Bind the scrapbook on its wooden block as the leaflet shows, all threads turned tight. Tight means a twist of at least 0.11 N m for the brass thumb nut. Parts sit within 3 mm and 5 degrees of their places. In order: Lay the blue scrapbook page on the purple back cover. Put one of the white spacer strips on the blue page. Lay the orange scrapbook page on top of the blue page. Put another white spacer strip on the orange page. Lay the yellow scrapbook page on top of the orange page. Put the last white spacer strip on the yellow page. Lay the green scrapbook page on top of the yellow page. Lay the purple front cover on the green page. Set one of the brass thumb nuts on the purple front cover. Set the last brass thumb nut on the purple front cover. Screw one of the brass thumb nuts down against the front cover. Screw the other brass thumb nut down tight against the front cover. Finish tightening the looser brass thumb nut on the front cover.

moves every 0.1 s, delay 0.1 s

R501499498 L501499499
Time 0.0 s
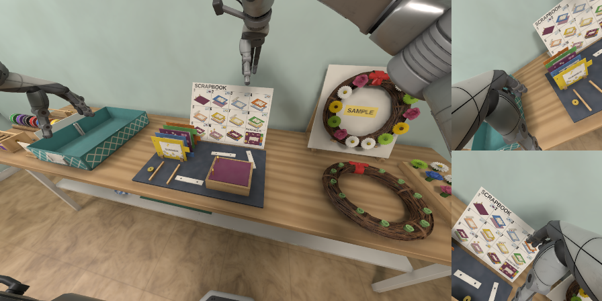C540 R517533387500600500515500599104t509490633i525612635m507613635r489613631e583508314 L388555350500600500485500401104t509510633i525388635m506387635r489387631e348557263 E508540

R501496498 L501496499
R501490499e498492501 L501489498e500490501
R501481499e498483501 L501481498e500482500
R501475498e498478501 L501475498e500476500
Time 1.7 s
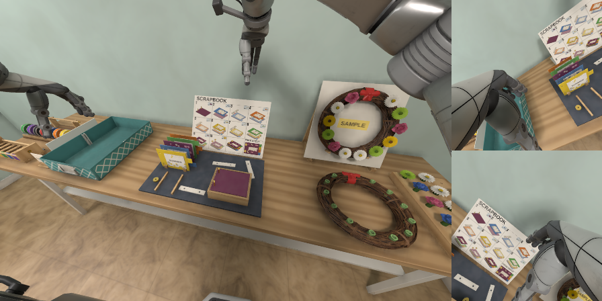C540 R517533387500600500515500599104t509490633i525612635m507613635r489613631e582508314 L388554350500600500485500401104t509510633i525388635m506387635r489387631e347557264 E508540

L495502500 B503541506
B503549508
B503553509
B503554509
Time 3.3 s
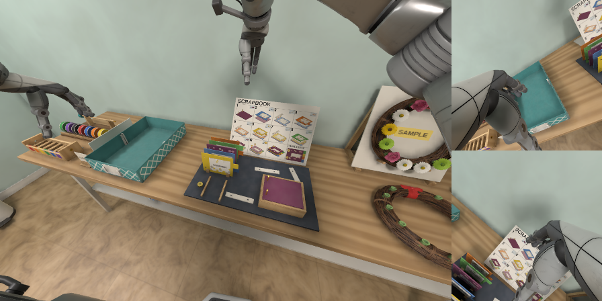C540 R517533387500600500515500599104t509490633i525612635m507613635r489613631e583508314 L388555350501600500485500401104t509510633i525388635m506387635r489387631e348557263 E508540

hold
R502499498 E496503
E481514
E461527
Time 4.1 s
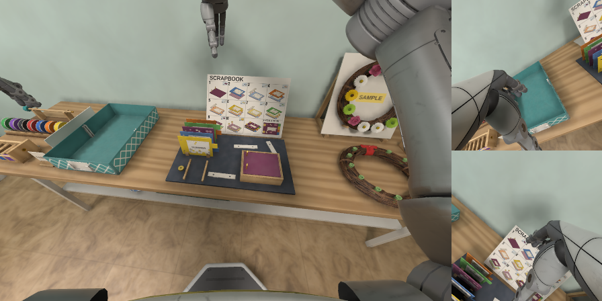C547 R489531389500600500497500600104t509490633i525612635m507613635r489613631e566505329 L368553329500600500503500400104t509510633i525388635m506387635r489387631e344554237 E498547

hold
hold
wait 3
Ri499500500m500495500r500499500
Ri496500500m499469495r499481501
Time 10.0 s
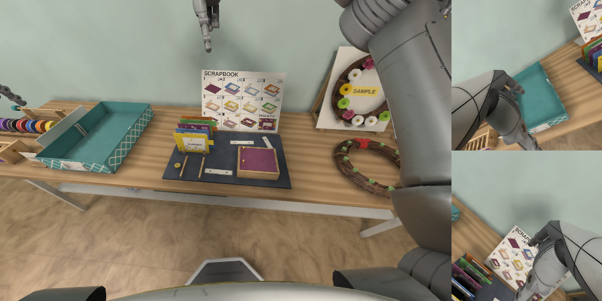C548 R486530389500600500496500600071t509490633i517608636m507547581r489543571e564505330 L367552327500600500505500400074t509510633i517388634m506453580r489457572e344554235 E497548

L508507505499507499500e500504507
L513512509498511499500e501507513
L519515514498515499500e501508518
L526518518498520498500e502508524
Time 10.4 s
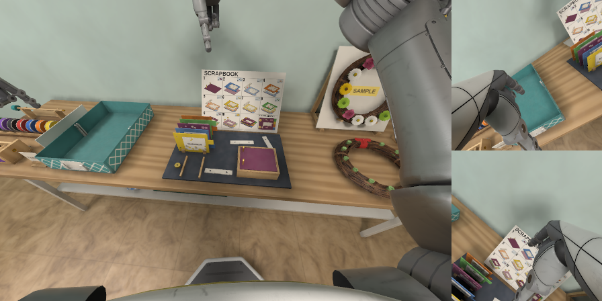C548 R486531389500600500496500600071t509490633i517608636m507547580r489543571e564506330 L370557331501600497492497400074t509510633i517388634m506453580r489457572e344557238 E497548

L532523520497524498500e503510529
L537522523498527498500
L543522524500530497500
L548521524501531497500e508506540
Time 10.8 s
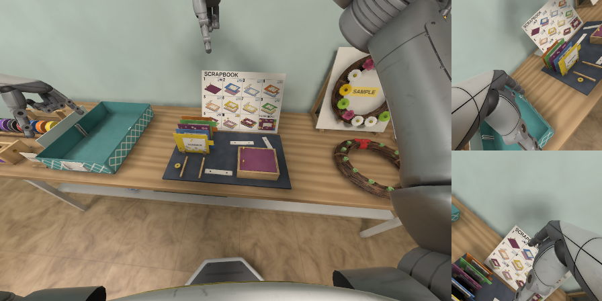C548 R486531389500600500496500600071t509490633i517608636m507547580r489543571e565505330 L384567340502600492457494410074t509510633i517388634m506453580r489457572e346559249 E497548

L553519523501532498500e509500541
L555516521502532498500e511496542
L555514518503532498500e513495542
L552512515504530498500e514492539
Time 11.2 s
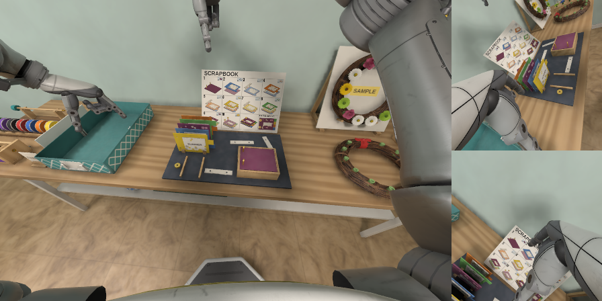C548 R486530389500600500496500600071t509490633i517608636m507547580r489543571e564505330 L406574349500600493420496440074t509510633i517388634m506453580r489457572e349558266 E497548

L548509512504527498500e514491535
L543507509503524498500e514487532
L538506507503521499500e513487528
L530504505503517499500e511489522
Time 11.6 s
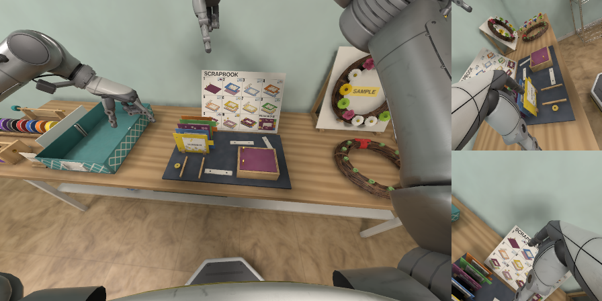C548 R486531389500600500496500600071t509490633i517608636m507547580r489543571e564505330 L425579355500600496403499475074t509510633i517388634m506453580r489456572e355553281 E497548

Re497501501 L523503502503513499500e510491517
L516502501502508500500e506493512
L509500500501504500500e504497509
Le503501504
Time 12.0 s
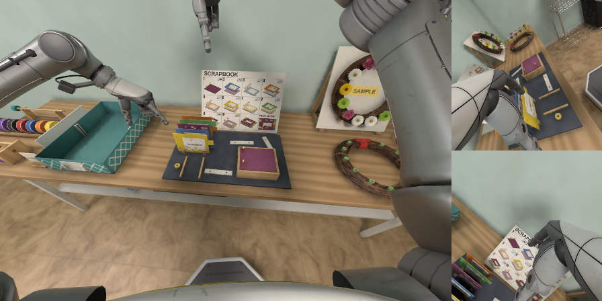C548 R486531389500600500496500600071t509490633i517608636m507547580r489543571e564505330 L434581356499600500400499491074t509510633i517388634m506453580r489456572e359549288 E497548

hold
hold
hold
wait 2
L502499498
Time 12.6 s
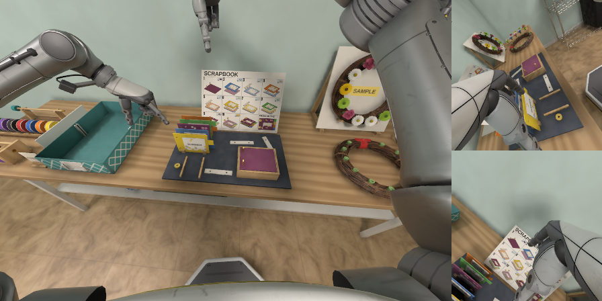C548 R486530389500600500496500600071t509490633i517608636m507547580r489543571e564505330 L434581356500600500400500492074t509510633i517388634m506453580r489457572e359548288 E497548

L502498498
hold
hold
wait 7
R505512497500501505500t501504501i500501500 Lt501496501i500507502
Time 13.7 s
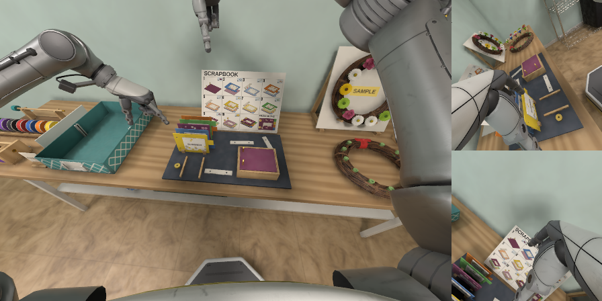C548 R486530389500600500496500600071t509490633i517608636m507547580r489543571e564505330 L434580356500600500400500492074t509510633i517388634m506453580r489457572e359548288 E497548

R509528495501502511500t501507501i500497500 L501499498500501500500t501493501i499511502
R514546493501502519500t502510501i500494500 Lt502490501i500513501
R517560490501503524500t502510500i500491500 Lt502490500i500511500
R519568488500503527500t502510500i500491500 Lt502491500i500509497
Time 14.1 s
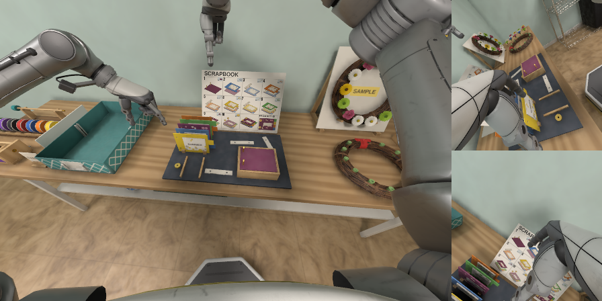C548 R488542387485599502498498600062t510497634i517604636m507547580r489543571e577514332 L434580356500600500400500493061t510503634i516399636m506453580r489457572e360549289 E497548

R518569488500503528500t502509500i500490500 L501499499t502491497i500509494
R517570487500504528500t502509500i500490500e553571486 Lt502491494i500509491
R517570487500504527500t502510500i500491500e547575480 Lt502490491i500509491e500499502
R515569488500503526500t502509500i500491500e539575475 Lt502490491i500509494
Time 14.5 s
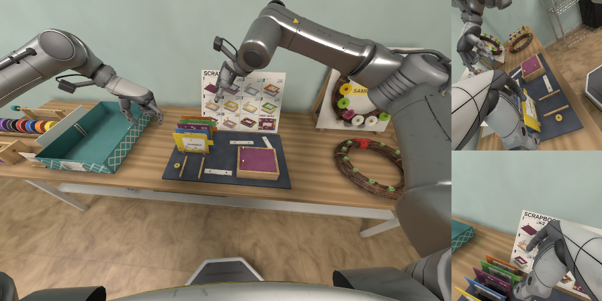C548 R493570383448585505504497600044t512509634i517591636m507547580r489543571e601540328 L434580356500600500400500493041t512490632i516412630m506453580r489457572e359548288 E497548

R511565489501503524500t502509500i500490500e529569473 Lt502490494i501510497
R497553493501502517500t501508500i499489499 Lt502491497i501509499
R484539497500501509500t501507500i499489499 Lt501493499
R478526500t501508500i500489500
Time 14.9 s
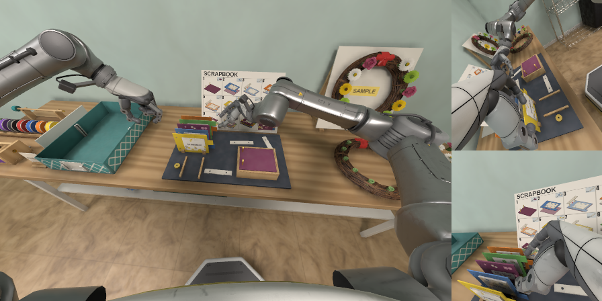C548 R495597379423564508509498600026t514520634i516579636m507547580r489543571e613569319 L434580356500600500400500493023t515478623i517424624m507453580r489457572e358548288 E497548

R480517501t502509500i501490500 Lt500496500
R488508500t501510500i500495500 Lt499506501
Rt500503500 Lt500500499i501506498m500500499r500500498
Rt500506498i501491498m500501499r500500499 Lt500498499i500501500m501500500r500500499
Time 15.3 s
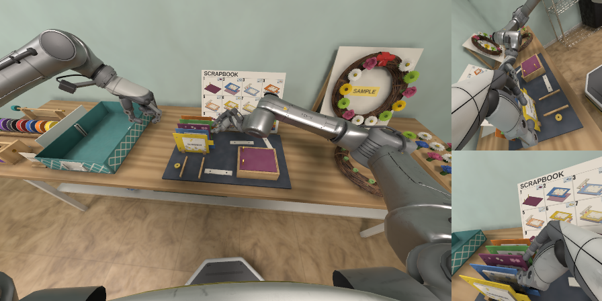C548 R488606380422562508509499600010t515531634i517568635m507546580r489543571e607577320 L434581356500600500400500493018t516474623i517427624m507453580r489457572e359548288 E497548

Rt500501500i500498500m500501500r500500501 Li500502500m501500500
Rt500503500r500500501 Lt501491499i501505499m500500498r500500498
Rt500507498i501494498m500500499r500500499 Lt501488497i502510496m499500496r500500497
Rt500499500i500501500m500499500r500500499 Lt500500501i500497501m499500501r500500501
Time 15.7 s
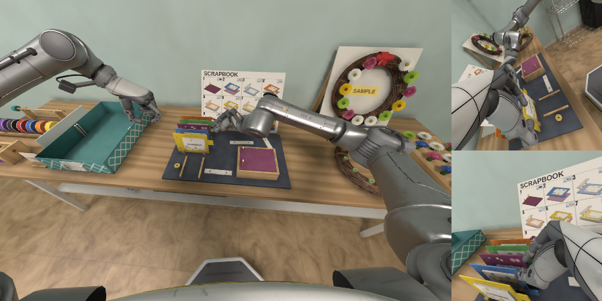C548 R488606380422562508510499600006t516534634i517564635m507547580r489543572e607578320 L434581356500600500400500493014t516471622i518430623m507453579r489456570e359548288 E497548

R501498498t499500500i500499500 L500500499t499504501
Rt500506499i501495499m500500499r500500499 Lm500500502
Rt501515496i502487495m500500496r500500497 Lm500500501
Rt500498501i499505501m500500501r500500501
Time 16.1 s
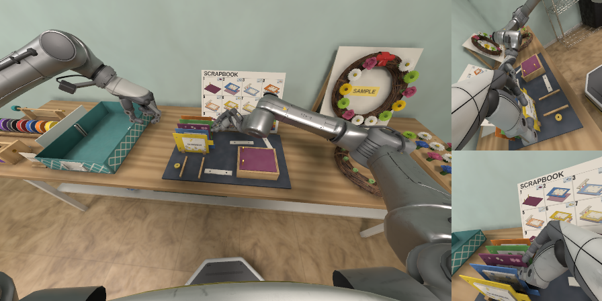C548 R488605380422562508510499600001t516537633i518561634m507547580r489543570e607577320 L434581356500600500400500493014t516470622i518428624m506453580r489457571e359548288 E497548

Rm500500502
R498502499
R494505498500500501500
R490508498i500501500
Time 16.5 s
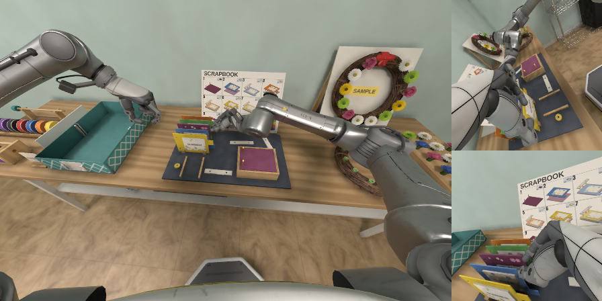C548 R487606380422562508510499600004t516536634i517565635m507547580r489543571e606578320 L434581356500600500400500493015t516471622i518427624m506453580r489456571e359548288 E497548

R489508499
R489508500
R490507500
R493505499
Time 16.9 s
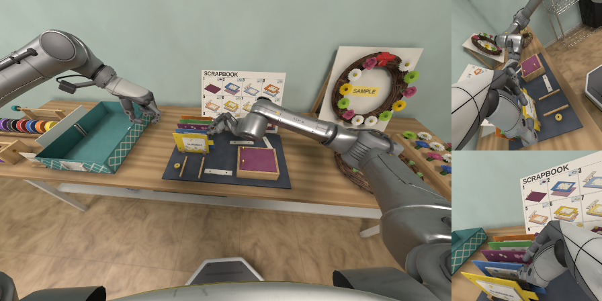C548 R483609380421561508509499600005t516535634i517565635m507547580r489543571e602581321 L434581356500600500400500493015t516471622i518427624m506453580r489456571e359548288 E497548

hold
R500499499
hold
hold
Rt501503500i500498500
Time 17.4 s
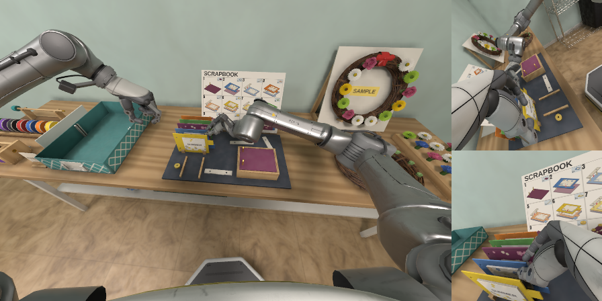C548 R481611380421561508510499600005t516535634i517565635m507547580r489543571e600583322 L434581356500600500400500493015t516471622i518427624m506453580r489456571e359548288 E497548

Rt501505500i500496500
hold
Rt501504500i501496500
Rt501504500i501496500
Rt501504500i501496500
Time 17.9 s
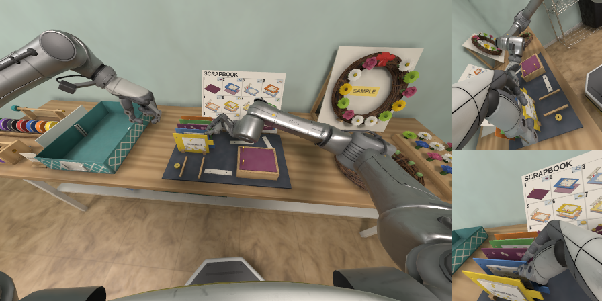C548 R481611380421561508510499600000t517540634i517561635m507547580r489543571e600583322 L434581356500600500400500493015t516471622i518427624m506453580r489456571e359548288 E497548

Rt501504500i500496500
Rt500501500i500499500
Rt501508497i501492497m500500498r500500499
Rt502516494i503484493m500500496r500500497
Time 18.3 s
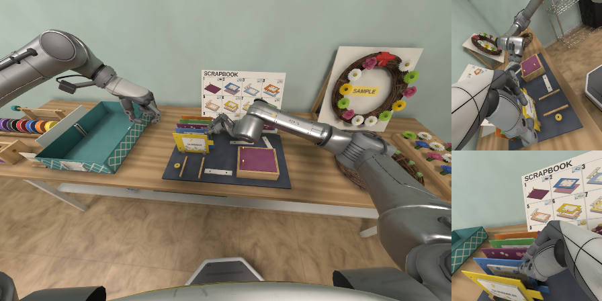C548 R481611380421561508510499600000t517543635i518559636m507547580r489543571e600583322 L434581356500600500400500493015t516471622i518427624m506453580r489456571e359548288 E497548

Rt502520491i504480491
Rt502520491m500500497r500500497
Rt502520491m500500497r500500497
Rt502520492i504481491m500500497r500500497
Rt502520492m500500497r500500497
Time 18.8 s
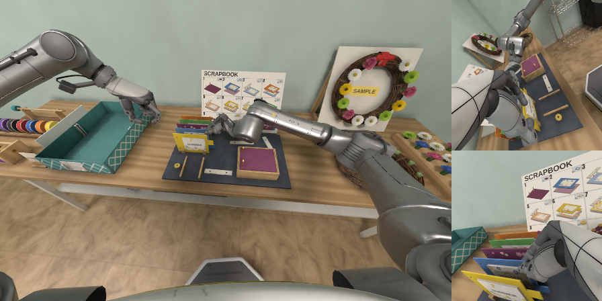C548 R481611380421561508510499600000t518544634i518557635m507547575r489543567e600583322 L434581356500600500400500493015t516471622i518427624m506453580r489456571e359548288 E497548

Rt502520492m500500497r500501497
Rt502520492m500500497r500501497
Rt502520492m500500497r500501497
Rt502520492m500500497
Rt502520492m500501497r500501498
R501493499t502520492
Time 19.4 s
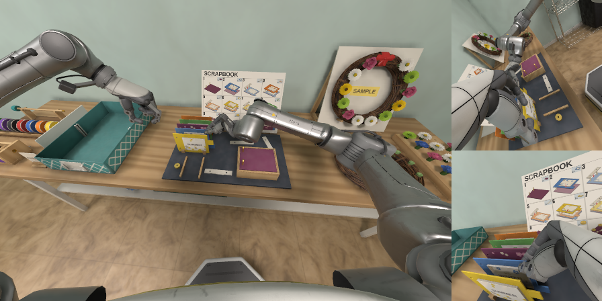C548 R481611380421561508510499600000t517544634i518557635m507547570r489545562e600583322 L434581356500600500400500493015t516471622i518427624m506453580r489456571e359548288 E497548

R502481498t502520492r500502499
R509466498t502520492
R521453497t502520492
R531444496t501520492
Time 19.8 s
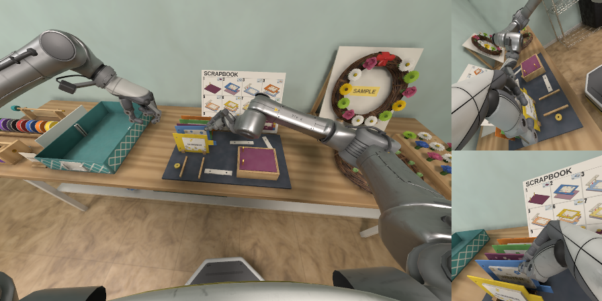C548 R482604380422561508510499600000t517544634i518557635m507548568r489547560e602578323 L434581356500600500400500493015t516471622i518427624m506453580r489456571e359548288 E497548

R537442496t501520492 L502498498
R541448496496500500500t501520492
R545459495488500500500t501520492
R545476494480501500500t501520492
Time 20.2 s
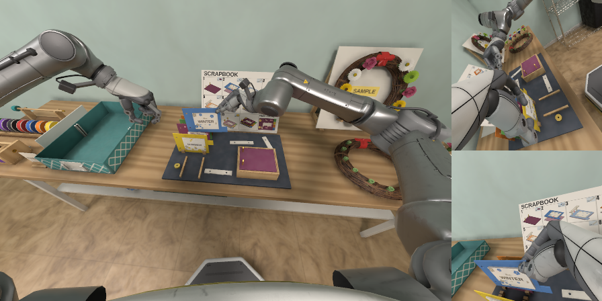C548 R497581378422562508510501599000t517544634i518557635m507548568r489547560e615561319 L434581356500600500400500493015t516471622i518427624m506453580r489456571e359548288 E497548

R541498494474502501500t501520492
R536514494471502501500t501520492
R535520495470501501500t501520492
R535521494469502501500t501520492
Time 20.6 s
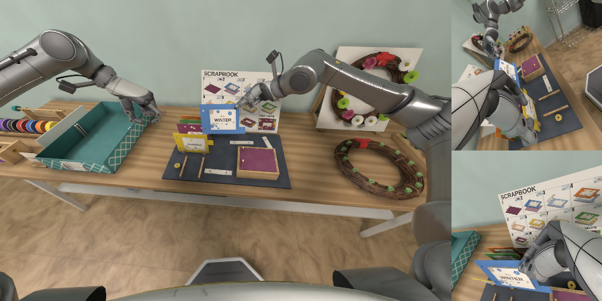C548 R514578375421560489513535593000t517544634i518557635m507548568r489547560e624554312 L434581356500600500400500493015t516471622i518427624m506453580r489456571e359548289 E497548

R534521494469502500500t501520492
R535521493469502500500t501520492
R535521493470502500500t501520492
R535522493470502500500t501520492
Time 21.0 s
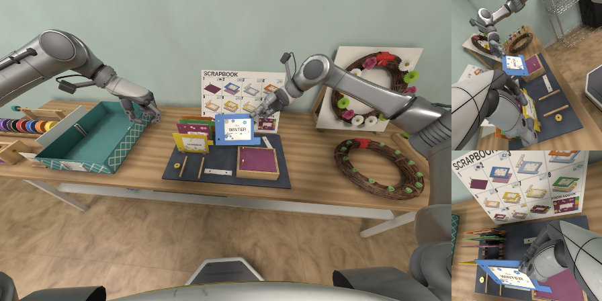C548 R528586371420549466515572568000t517544634i518557635m507548568r489547560e626558310 L434581356500600500400500493015t516471622i518427624m506453580r489456571e359548288 E497548

R534523493469502501500t501520492
R534523492469502501500t501520492
R534523492469501500500t501520492
R530524493474501500500t501520492
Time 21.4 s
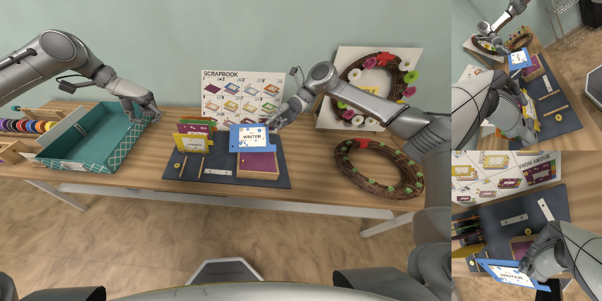C548 R543595368417529451516594529000t517544634i518557635m507548568r489547560e626562309 L434581356500600500400500493015t516471622i518427624m506453580r489456571e359548288 E497548

R522527494480501500500t501520492
R513528495488500500500t501520492
R505524497495500500500t501520492
R501517498t501521492
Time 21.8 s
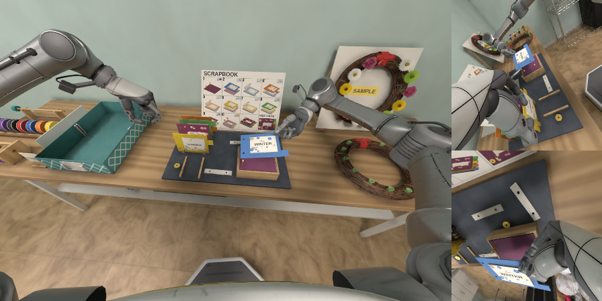C548 R552605366417513446515599500000t517544634i518557635m507548568r489547560e622569311 L434581356500600500400500493015t516471622i518427624m506453580r489456571e359548288 E497548

Rt501521492
Rt501521492
Rt501520492
Rt501520491
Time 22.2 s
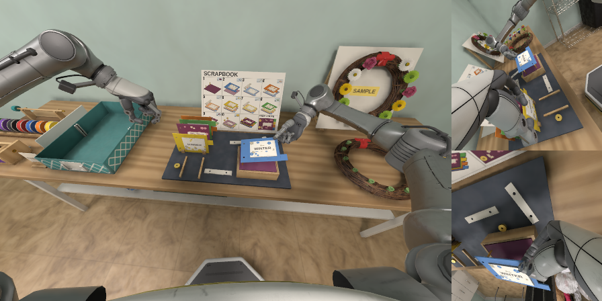C548 R553609366417512446515599499000t517544634i518557635m507548568r489547560e622571311 L434581356500600500400500493015t516471622i518427624m506453580r489456571e359548288 E497548

Rt501520491
Rt501520491
Rt501520492
R500497498499500502500t501520492
R500500497498500504500t501520492
R500507496498500506500t501521492
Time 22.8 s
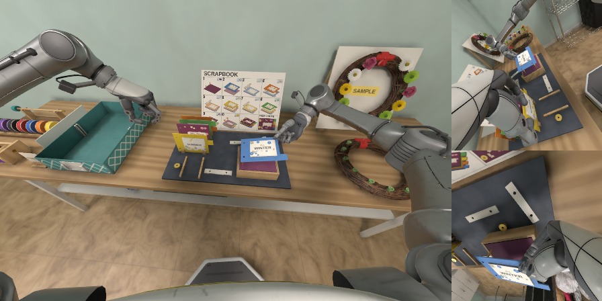C548 R553609365416510446514599498000t517544634i518557635m507548568r489547560e622571311 L434581356500600500400500493015t516471622i518427624m506453580r489456571e359548288 E497548

R500512496498501507500t501521492
R501514496497501507500t501521492
R501510497498501506500t500520491
R500504498499500503500t500520491
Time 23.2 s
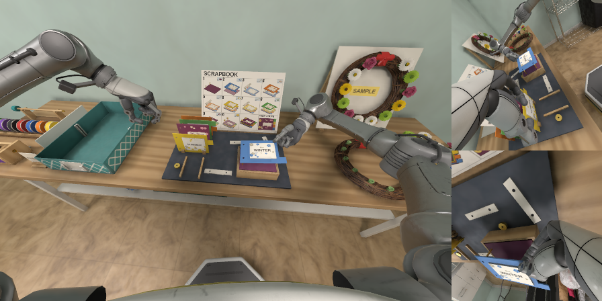C548 R553614364415500447504600494000t517544634i518557635m507548568r489547560e621576309 L434581356500600500400500493015t516471622i518427624m506453580r489456571e359548288 E497548

Rt500520491
Rt500520492
Rt500520492
Rt500521492
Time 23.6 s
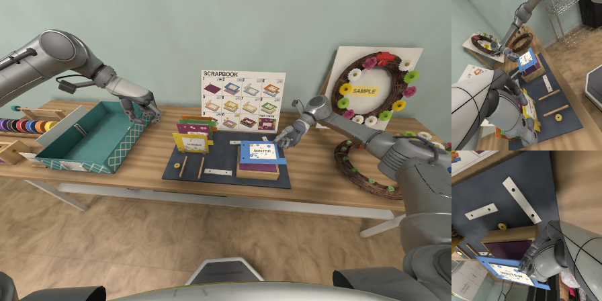C548 R553614364416499447503600494000t517544634i518557635m507548568r489547560e621578309 L434581356500600500400500493015t516471622i518427624m506453580r489456571e359548288 E497548

Rt500521492
R500500499500500499500t500521491
R500503499499500498500t500521491
R499505499499501497500t500521491
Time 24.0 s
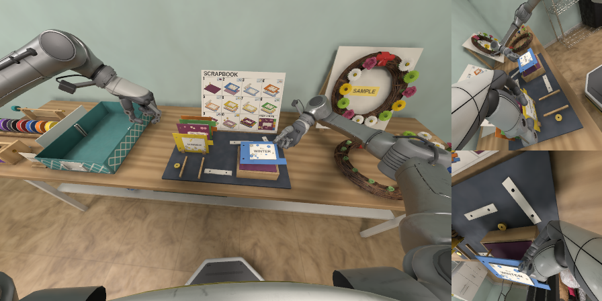C548 R553615364416499447504600493000t517544634i518557635m507548568r489547560e621578309 L434581356500600500400500493015t516471622i518427624m506453580r489456571e359548288 E497548

R499505499499501496500t500520492
R500503498499500496500t500520491
Rt500520491
Rt500520491
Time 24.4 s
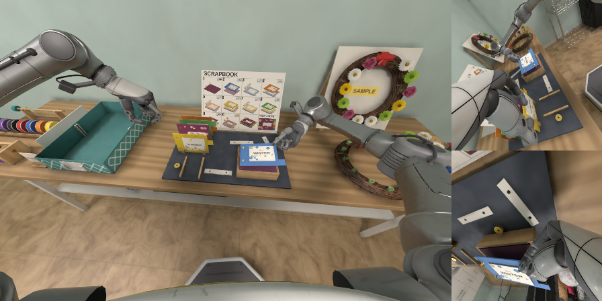C548 R553617364415503447509599492000t517544634i518557635m507548568r489547560e620578310 L434581356500600500400500493015t516471622i518427624m506453580r489456571e359548288 E497548

Rt500520492
Rt500521492
R499499499500500497500t500511496i502490496
R498500499500500493500t500500499i500500501
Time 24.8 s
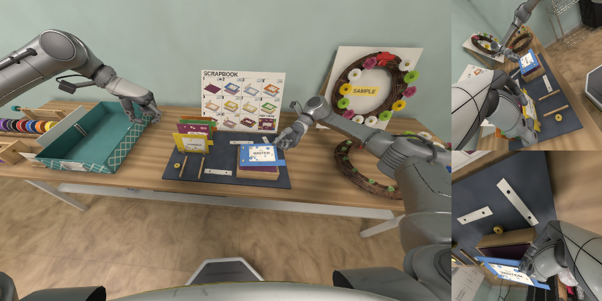C548 R553617364415503447509599491000t517544634i518557635m507548568r489547560e620577310 L434581356500600500400500493015t516471622i518427624m506453580r489456571e359548288 E497548

R498500499500500492500t500499500i500501500
R498499499500500493500
R499497499500500496500t500500499i500500499
R500496499t500500499i500501500
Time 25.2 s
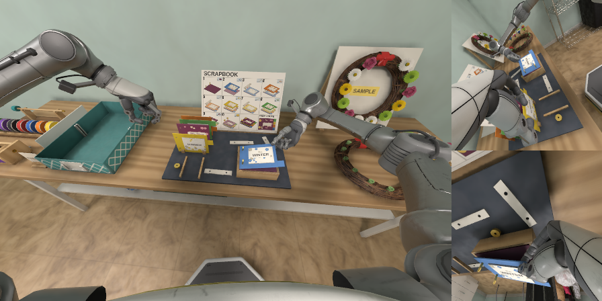C548 R552617364416512447519598491000t517542634i518559635m507548568r489547560e620575311 L434581356500600500400500493015t516471622i518427624m506453580r489456571e359548288 E497548

R503496501t499495500i499505500m500500501
R508497504t499493501i499507500m500500502r500498505
R511496506t499495501m500499508 L504503498501497500500
R513493507m500499505r500499506 L512509497501492500500
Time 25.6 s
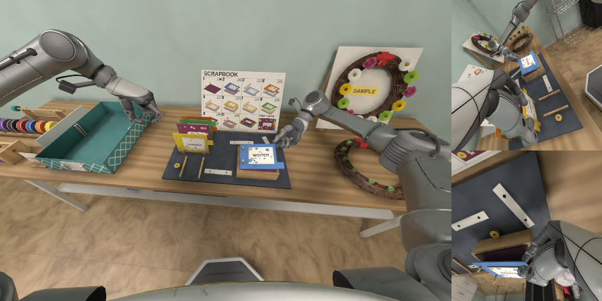C548 R554616366416512447520598491004t516537634i517564635m507548569r489545563e620573312 L434581356500600500400500492015t516471622i518427624m506453580r489456571e359548288 E497548

R513483504m500497505r500499506 L519515495500487500500
R513468500501500500500m500498504r500499505 L523518494500484500500
R517459495508499501500i500499500r500499504 L526520493501482500500
R524459490518498503500 L527521493501482500500
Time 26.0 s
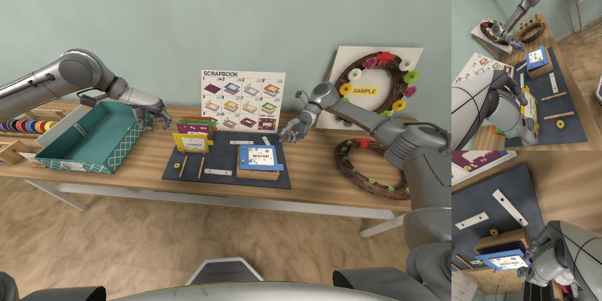C548 R560607367416513447520598493004t516536634i517566635m507545577r489544570e621569312 L442588354499600500404499472015t516471622i518427624m506453580r489456571e358550287 E497548

R530464487524497505500m500501502 L527521493501482499500
R532467486526497506500 L527520493501482499500
R531469487527497506500 L526521493500482500500
R530470487527497506500m499501501e528481459 L527522493500483500500
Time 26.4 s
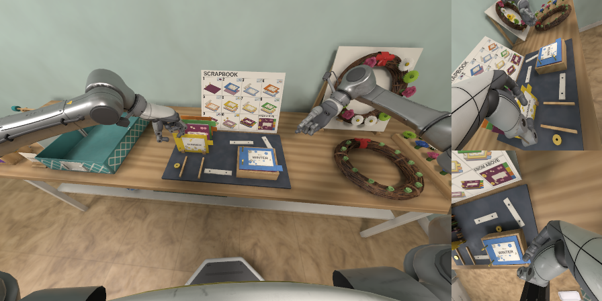C548 R572592362417526451513595529004t516536635i517566635m507546579r489544571e635560298 L454597352500600500415500448015t516471622i518427624m506453580r489456571e359556289 E497548

R525474488522498505500e522482463 L527521494501483500500
R518482491516499503500m500501501 L526521494501482500500
R510490495509499502500 L525522494501482500500
L525521494501482500500
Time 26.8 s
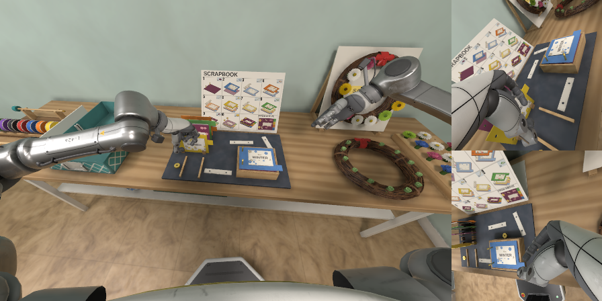C548 R582583359417536458507582556005t516536635i517566635m507547580r489544571e645552282 L465606350499600500432499427015t516471622i518427624m506453580r489456571e366567296 E497548

L526521494501482499500
R499499499 L526521494501482500500
L526521493500482500500
L526521493500483500500
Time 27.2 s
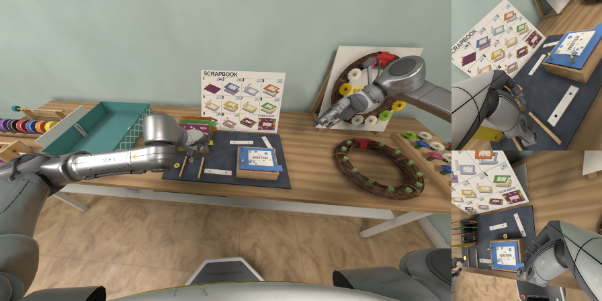C548 R583583359417535458506582557005t516536635i517566635m507547580r489544571e646552280 L477616347500600500454500411015t516471622i518427624m506453580r489456571e378582303 E497548

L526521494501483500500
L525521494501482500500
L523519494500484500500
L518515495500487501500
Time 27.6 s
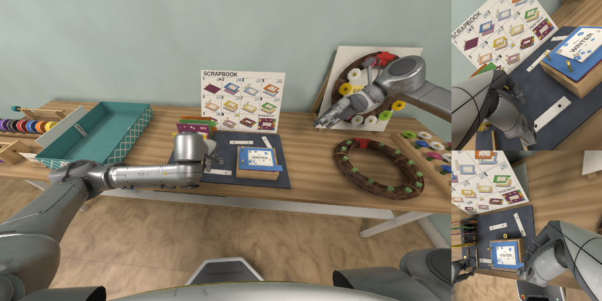C548 R583583359417535458506582557005t516536635i517566635m507547580r489544571e646552280 L488625345500600500479500402015t516471622i518427624m506453580r489456571e394596308 E497548

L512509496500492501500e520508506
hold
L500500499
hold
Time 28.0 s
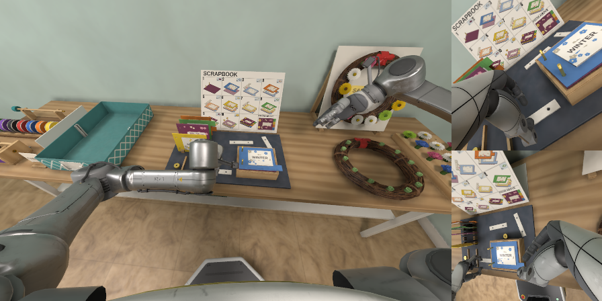C548 R582583359416535458506582557005t516536635i517566635m507547580r489544571e646552280 L492629344499600500488500401015t516471622i518427624m506453580r489456571e403601310 E497548

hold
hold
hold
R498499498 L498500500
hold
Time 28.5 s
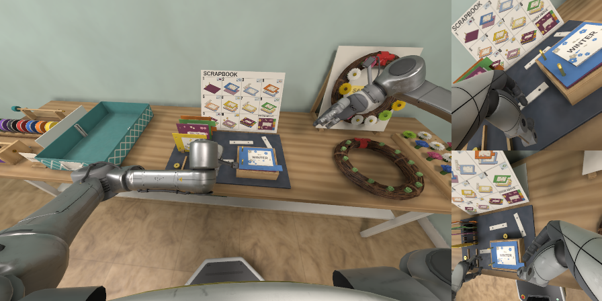C548 R583583359416535458506582557005t516536635i517566635m507547580r489544571e646552280 L492629344499600500488500401015t516471622i518427624m506453580r489456571e403601310 E497548

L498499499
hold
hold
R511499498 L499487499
